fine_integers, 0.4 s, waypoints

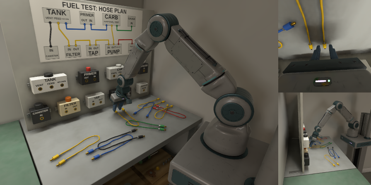R 661 -21 35, 37 -8 -92, 21 98 0, 29. Camera 2 610 509, 57 -73 -37, -78 -63 4
66134,-2147,3530,2878,27368,-583,2900

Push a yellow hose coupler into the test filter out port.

66708,-2255,2741,2759,27377,-562,2900
